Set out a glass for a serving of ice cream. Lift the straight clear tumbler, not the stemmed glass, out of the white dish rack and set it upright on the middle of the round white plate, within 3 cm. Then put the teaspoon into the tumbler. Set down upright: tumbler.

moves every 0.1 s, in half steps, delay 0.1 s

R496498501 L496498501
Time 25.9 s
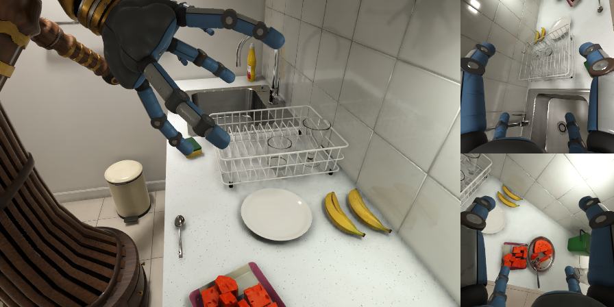C534 R498539347579562497496500400195t500390679i609500679m500609679r391500679e389568299 L462552520568550446434509425195t500610679i610500679m500390679r390500679e357601576

R500504510498498500500t500506500i494500500m500494500r506500500
R506512523496494503500t500512500i489500500m500489500r511500500
R516524544493490505500t500511500i489500500m500489500r511500500 L498500502
R526536562489486508500t500509500i489500500m500489500r511500500e536492520
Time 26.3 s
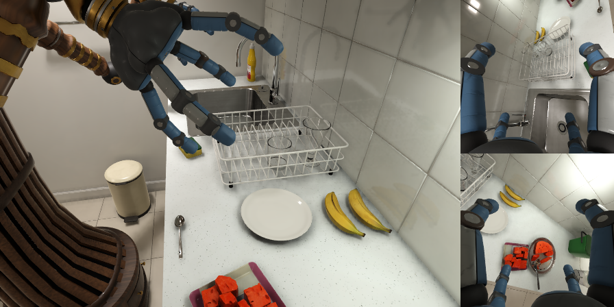C534 R500541351578563498499498400182t500399679i601500679m500601679r399500679e390568299 L462551520568550446434509425195t500610679i610500679m500390679r390500679e357601577

R531544576488484510500t500506500i489500500m500489500r511500500e545488524
R531548580488482510500t500505500i489500500m500489500r511500500e548490529
R532550582488480510500t500505500i489500500m500489500r511500500e549492533
R532548582488480510500t500507500i489500500m500489500r511500500e552490537
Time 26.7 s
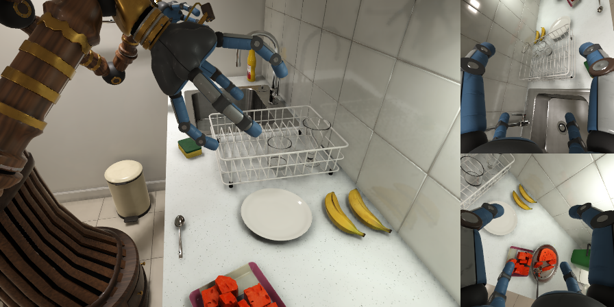C534 R507552367572569502513489401161t500408679i588500679m500588679r412500679e399566304 L462552520568550446434509425195t500610679i610500679m500390679r390500679e357601577

R532548582488482510500t500508500i489500500m500489500r511500500e552488539
R532548582488482510500t500508500i489500500m500489500r511500500e553486541
R532548582488480510500t500508500i489500500m500489500r511500500e553486545
R534550581488480512500t500509500i489500500m500489500r511500500e554488551
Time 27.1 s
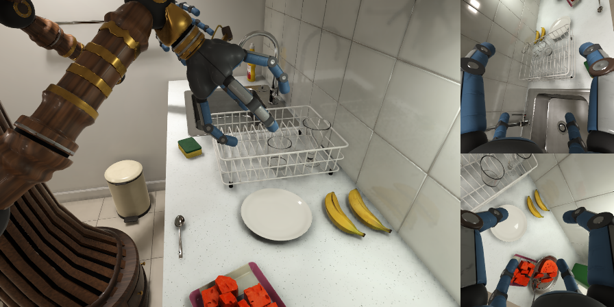C534 R515563385565576505528481406138t500417679i575500679m500575679r425500679e410563312 L462552520568550446434509425195t500610679i610500679m500390679r390500679e357601576

R534550581488480510500t500509500i488500500m500488500r512500500e553486553
R532550583488480510500t500509500i488500500m500488500r512500500e551486555
R532548582488482510500t500509500i495500500m500495500r505500500e553486563
R534548581488482510500t500511500i495500500m500495500r505500500e549486564
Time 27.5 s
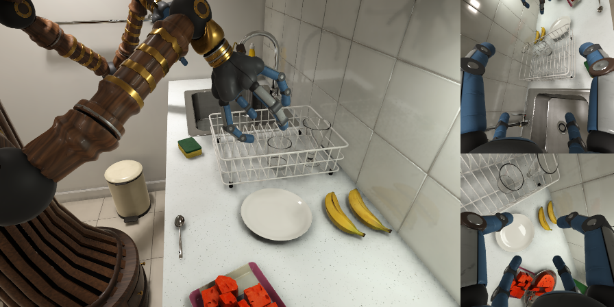C534 R523574401558581506542477412116t500427679i563500679m500563679r437500679e422560323 L462552520568550446434509425195t500610679i610500679m500390679r390500679e357601577

R534550581490480510500t500512500e548484568
R533552579490480510500t500503499i493500499m500493499r507500499e544488571
R531554578488482510500t500512497i479500495m500479495r521500495e543488577
R530558574487482509500t500503499i497500499m500497499r503500499e540492582
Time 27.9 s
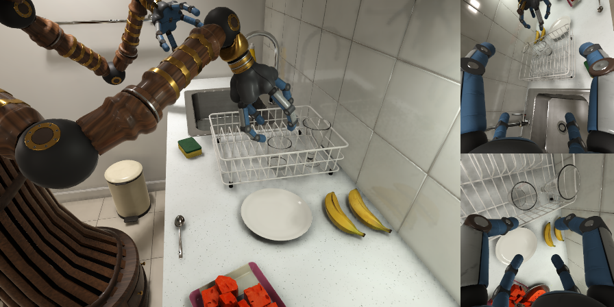C534 R531586420549587506557473422099t500439679i558500679m500558679r442500679e433556338 L462552520568550446434509425195t500610679i610500679m500390679r390500679e357601577

R527560568489482508500t500511499i491500498m500491498r509500498e531498576
R524562561491484508500t500498501i511500502m500511502r489500502e526498572
R519550545495488505500
R511534528496492503500t500495501
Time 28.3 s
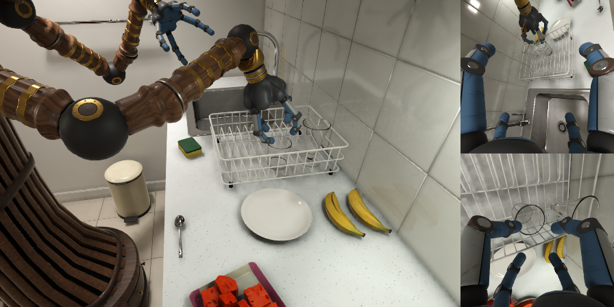C534 R537600435541591504569472433082t500447678i548500677m500548677r452500677e440555355 L462552520568550446434509425195t500610679i610500679m500390679r390500679e357601577

R505518513
hold
R498500498
hold
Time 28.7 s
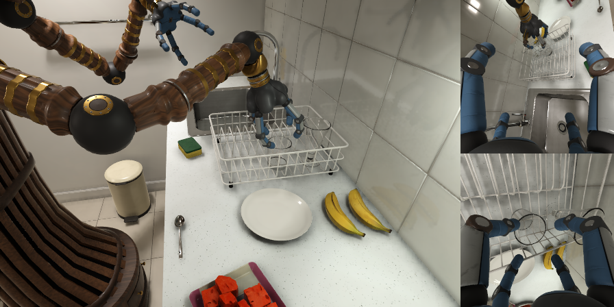C534 R539606439540592504571472436095t500442679i557500679m500557679r443500679e442555360 L462552520568550446434509425195t500610679i610500679m500390679r390500679e357601577

R498498498
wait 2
R495496497
R495494497
hold
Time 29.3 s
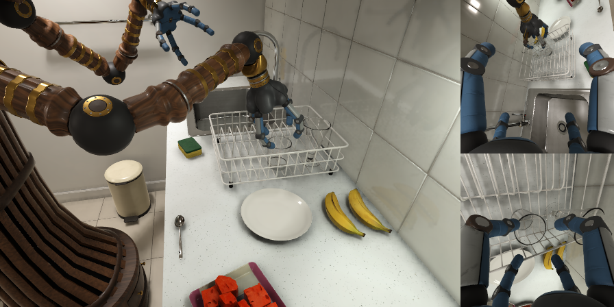C534 R539606439540592504571472436095t500442679i557500679m500557679r443500679e442556360 L462552520568550446434509425195t500610679i610500679m500390679r390500679e357601577

hold
R498500500
R498508511498496500500
R498516521496492501500
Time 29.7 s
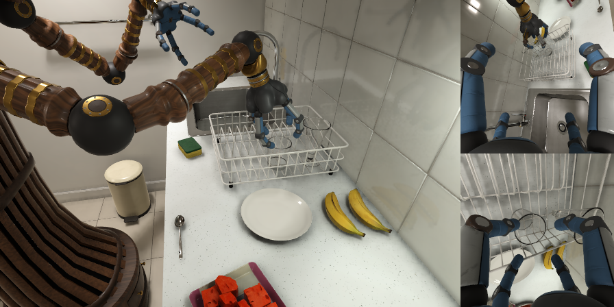C534 R539605439540592504571472436095t500442679i557500679m500557679r443500679e442556360 L462552520568550446434509425195t500610679i610500679m500390679r390500679e357601577

R497532517498494500500
R497546505
R498548498e495518507
R497544496
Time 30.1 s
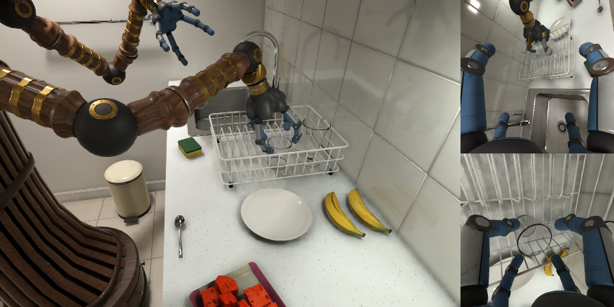C534 R539614443539592504574471439095t500442679i557500679m500557679r443500679e441559363 L462552520568550446434509425195t500610679i610500679m500390679r390500679e357601577

R497536496
R498526498
R498510498
R496502499
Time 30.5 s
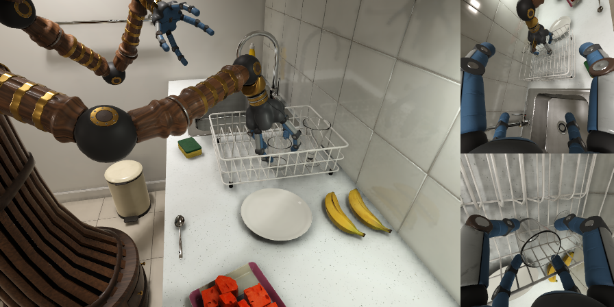C534 R539621443539592504574471439095t500442679i557500679m500557679r443500679e440562363 L462552520568550446434509425195t500610679i610500679m500390679r390500679e357601577

hold
hold
Rt500502500i498500500m500498500r502500500
Rt500508500i492500500m500492500r508500500
Rt500512500i489500500m500489500r511500500
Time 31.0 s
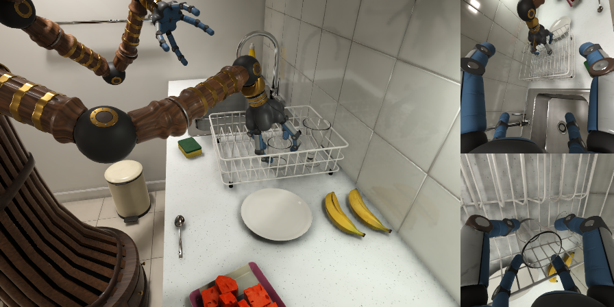C534 R539622443539592504574471439093t500443679i556500679m500556679r444500679e440562363 L462552520568550446434509425195t500610679i610500679m500390679r390500679e357601577

Rt500512500i489500500m500489500r511500500
Rt500512500i489500500m500502500r511500500
Rt500501500i499500500m500499500r501500500
Rt500505498i491500497m500489497r508500497
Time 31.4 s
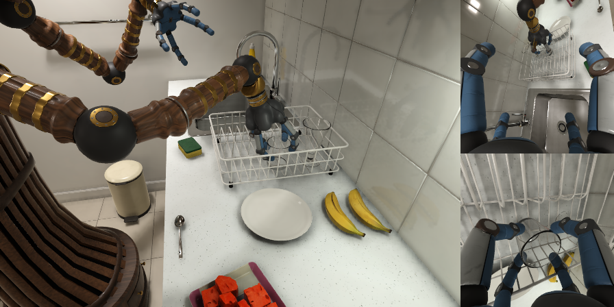C534 R539621443539592504574471439077t500455680i548500680m500552679r453501680e440562363 L462552520568550446434509425195t500610679i610500679m500390679r390500679e357601577

Rt500509495i482499493m500477493r517499493
R498496498t500514494i477500491m500474491r523499491
R498486498r522500492
R498474498m501478492
R498454498i479502493
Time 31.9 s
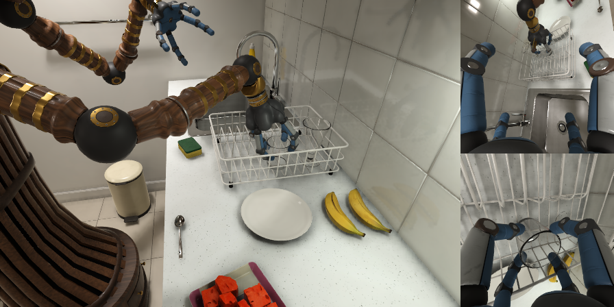C534 R539621443539592504574471439073t500455678i547499678m499548678r454500678e440562363 L462552520568550446434509425195t500610679i610500679m500390679r390500679e357601577

R498434498e513466502
R498412498e516452501
R497398496e517448503
R495394485e514450497
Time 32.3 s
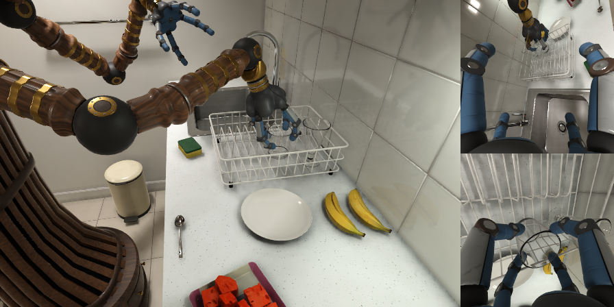C534 R539607443539592504574471439073t500455678i547499678m499548678r454500678e442555362 L462552520568550446434509425195t500610679i610500679m500390679r390500679e357601577

R494402467e507454482
R490432435500502500500e494474458
R484464407500504500500e482496438
R483490391500504502500e472510428
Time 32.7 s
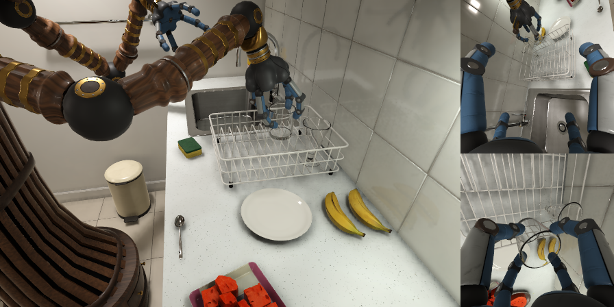C534 R538588435540592504573471439073t500455678i547499678m499548678r454500678e443547355 L462552520568550446434509425195t500610679i610500679m500390679r390500679e356601576

R483500391500504502500e468514429
R482508394500504500500e465518431
R481518398500504500500e461524436
R484536403500504500500m502479493e461528444
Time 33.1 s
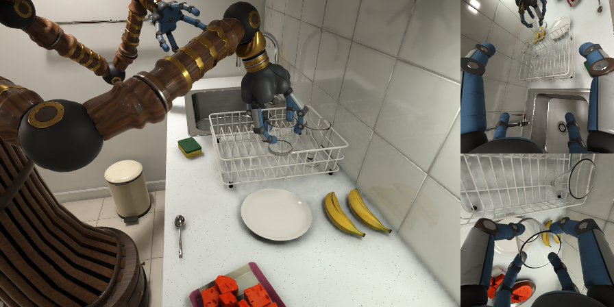C534 R535587414539592503572471437073t500455678i547499678m499548678r454500678e435550338 L462552520568550446434509425195t500610679i610500679m500390679r390500679e357601577

R486556413500504500500e461538455
R487574433e463544468
R489588453498502502500e468548484
R493592473e477548498
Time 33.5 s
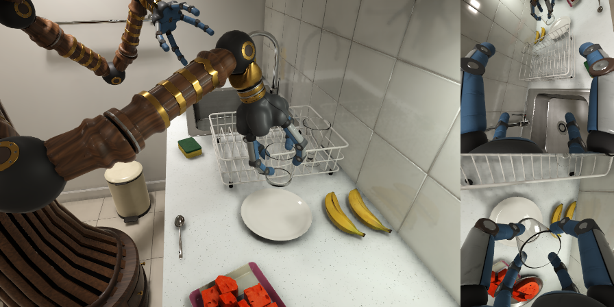C534 R531600392540592502570471435073t500455678i547499678m499548678r454500678e425558326 L462552520568550446434509425195t500610679i610500679m500390679r390500679e357601577

R496586489e483544505
R495566497e489532508
R496540499e494522509
R496514501e500510508
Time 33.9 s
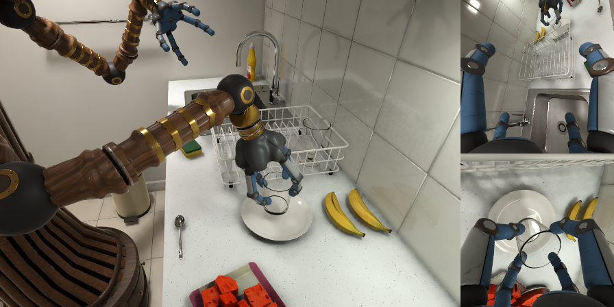C534 R530619388539592501570472434073t500455678i547499678m499548678r454500678e420568325 L462552520568550446434509425195t500610679i610500679m500390679r390500679e357601577

Re503502506
R498496500i479503493m503479493
hold
hold
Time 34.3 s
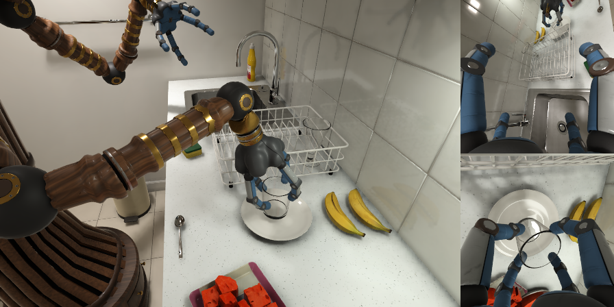C534 R530622388539592501570471434073t500455678i547499678m500548678r454500678e419569326 L462552520568550446434509425195t500610679i610500679m500390679r390500679e357601577

R500500498502500502500
R500504498505500503500
R500506498
R498506500
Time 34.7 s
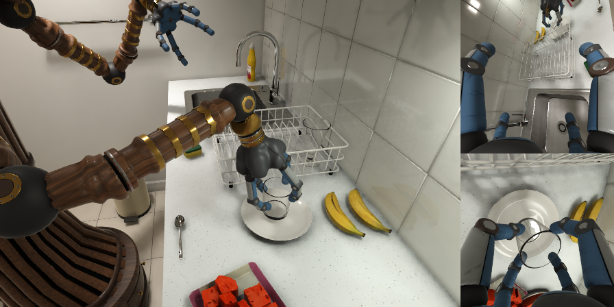C534 R531623388538593503570474434073t500455678i547499678m500548678r454500678e419570326 L462552520568550446434509425195t500610679i610500679m500390679r390500679e357601577

R496506501
R496508501
R498508500
R498506500
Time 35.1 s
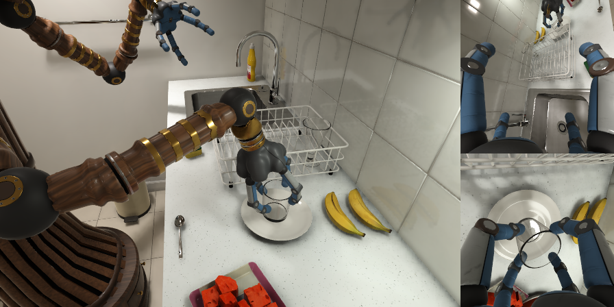C534 R531625388537593503570474434073t500455678i547499678m500548678r454500678e419571327 L462552520568550446434509425195t500610679i610500679m500390679r390500679e357601577

R498506500
R498510498i479504492m502479493r521499492e505498505
R498496500e505498505
hold
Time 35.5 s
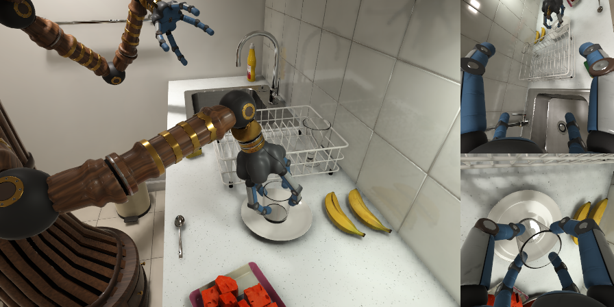C534 R531626388538593503570473434073t500455678i547499678m501548678r454501678e419571327 L462552520568550446434509425195t500610679i610500679m500390679r390500679e357601577

hold
hold
hold
hold
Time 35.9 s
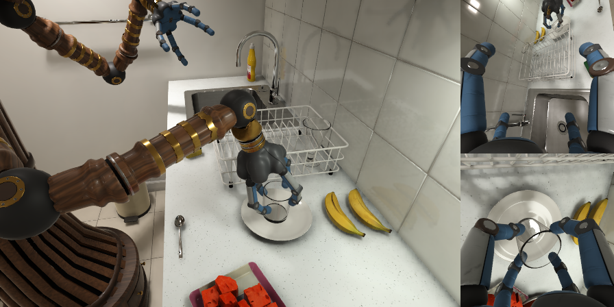C534 R531626388537593503570474434073t500455678i547499678m500548678r454500678e419572327 L462552520568550446434509425195t500610679i610500679m500390679r390500679e357601577

R498498498t500511496i483504495m501484495r516499495
Rt500504499i494501499m500494499r505500499
Rt500499500i501500500m500501500r499500500
Rt500499500i501500500r499500500
Rt500498500i502500500m500501500r499500500
Rt500498500i502500500m500502500r498500500
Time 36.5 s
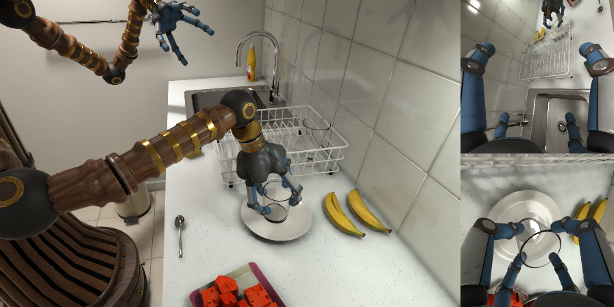C534 R531626388537593503570474434077t500453679i549499679m500550678r452500678e419572327 L462552520568550446434509425195t500610679i610500679m500390679r390500679e357601577

Rt500497500i503501500m500503500r497500500
hold
Rt500498500i501501500m500501500
Rt500498500r498500500
Rt500497500i502500500m500501500r497500500
R496488501t500491500i508500500m500507500r491500500
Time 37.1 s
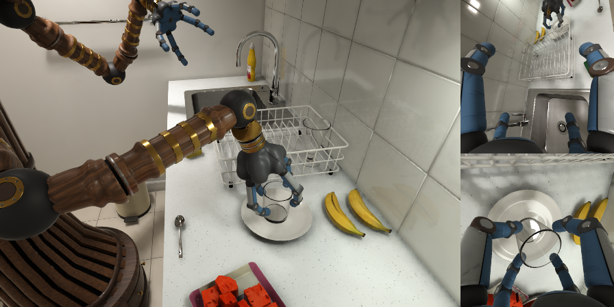C534 R531626388537593503570474434084t500449679i552500679m500553679r449500679e419572327 L462552520568550446434509425195t500610679i610500679m500390679r390500679e357601577

R496478501t500490500i510500500m500510500r490500500
R498464500t500492500
R498450500
R498436500r498500500
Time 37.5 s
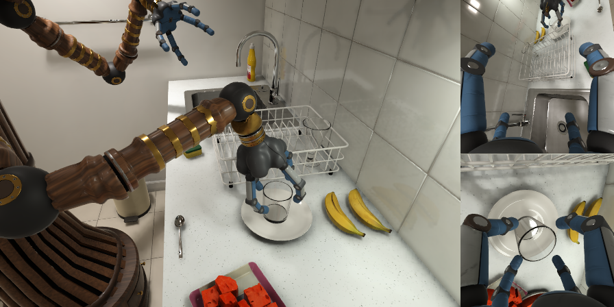C534 R531620388538593503570474434103t500439679i561500679m500561679r439500679e419570326 L462552520568550446434509425195t500610679i610500679m500390679r390500679e357601577

R498430500e518462499
R498444500e516466499
R498460500e513478502
R498480500
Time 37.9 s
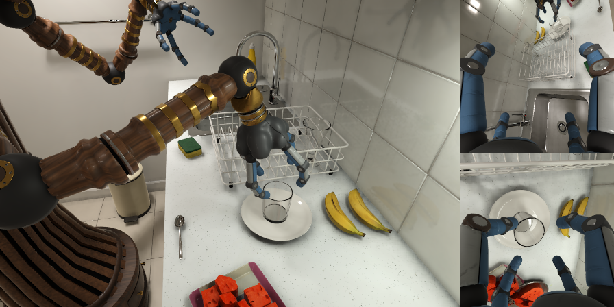C534 R531608388537593503570474434105t500438679i562500679m500562679r438500679e422563325 L462552520568550446434509425195t500610679i610500679m500390679r390500679e357601577

hold
hold
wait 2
R496498501
R496500503
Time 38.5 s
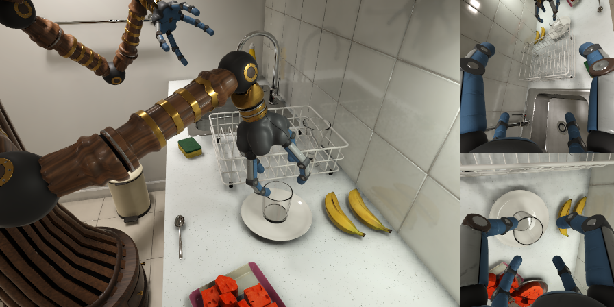C534 R531606388537593503570474434105t500438679i562500679m500562679r438500679e422562325 L462552520568550446434509425195t500610679i610500679m500390679r390500679e357601577

hold
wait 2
Rt500497501i505500501m500502501r495500501
Rt500486503i520500502m500514503r478500503
Rt500469503i555500496m500530503r452500498
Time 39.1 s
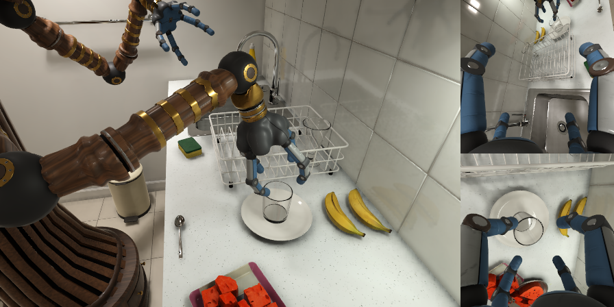C534 R531606388537593503570474434105t500438679i563500679m500563679r437500679e422563325 L462552520568550446434509425195t500610679i610500679m500390679r390500679e357601577

Rt500464501i562500490m500540500r434500486
Rt500468497i560500478m500534497r447500484
Ri529500485r465500483
Rt500490498i515500489r481500487
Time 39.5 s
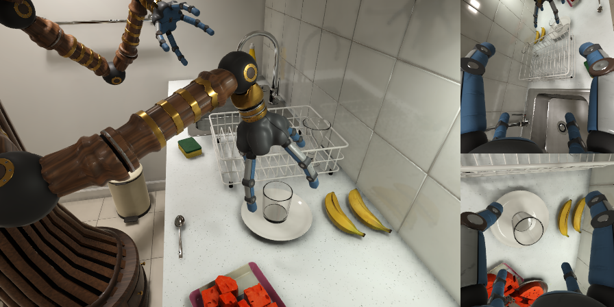C534 R531606388537593503570474434182t500399681i627500672m500601681r374500671e422562325 L462552520568550446434509425195t500610679i610500679m500390679r390500679e357601577

Rt500496499i509500493r489500491
Rt500499500
R491498498t500514500m500494500
R482500493498496502500m500489500
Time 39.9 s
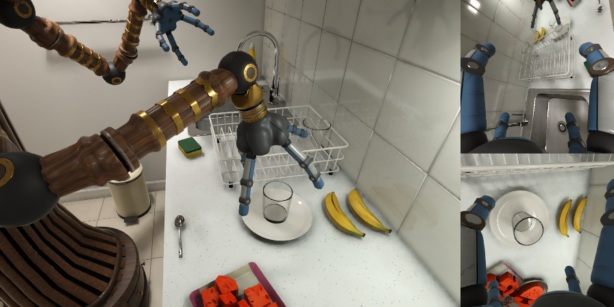C534 R531606388537593503570474434195t500390679i644500659m500609679r355500658e422562325 L462552520568550446434509425195t500610679i610500679m500390679r390500679e357601577

R471504487497490505500m500488500
R458508484497486507500t500506499m500489499
R449510479497484507500t500505500m500489500e477504474
R446510476496482509500t500505500m500489500
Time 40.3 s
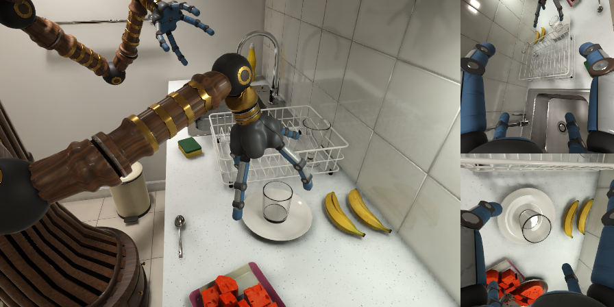C534 R525608386534594504575475439171t500405679i646500658m500596679r354500658e419564322 L462552520568550446434509425195t500610679i610500679m500390679r390500679e357601577

R445510476496482509500t500505500m500488500
R445512478496482509500t500507500m500488500
R445512478496482509500t500507500m500488500e477502478
R443512478496482511500t500508500m500488500e477498476
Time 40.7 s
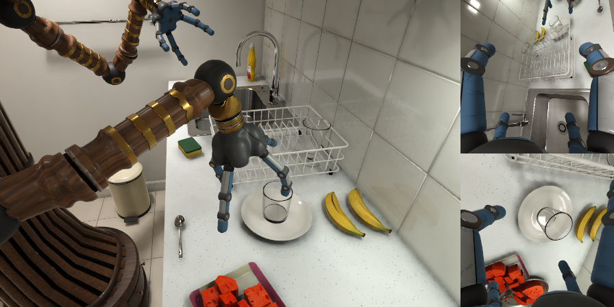C534 R514610382529595505583477449153t500411679i646500658m500583679r354500658e412565315 L462552520568550446434509425195t500610679i610500679m500390679r390500679e357601577

R443512476496482511500t500508500m500488500e477500478
R445512476496482509500t500508500m500488500e476502480
R445512478496482509500t500508500m500488500e476502480
R445512478496482511500t500508500m500488500e478500482
